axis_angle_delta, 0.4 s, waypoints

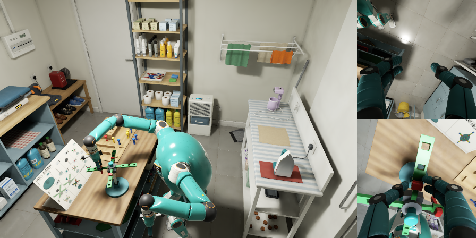R 542 -51 1062, -4 -2 -100, 9 -100 2, 30, tips 0 -25 146, 12 20 146, -12 24 147. L 295 465 1042, 1 1 -100, 16 99 1, 59, tips 0 39 145, 12 -37 146, -12 -37 146. Base. Camera 322 1119 2201, -23 -78 -58, -96 29 -2

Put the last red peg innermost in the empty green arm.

right position: 0.0 0.0 0.4; gripper: 3.3; thumb: 0.0 -0.1 0.0; index: 0.0 0.3 0.1; middle: 0.0 0.0 -0.1
left gripper: 6.0; thumb: 0.0 0.0 0.0; index: 0.0 0.0 0.0; middle: 0.0 0.0 0.0
base: 0.0 0.0 0.0
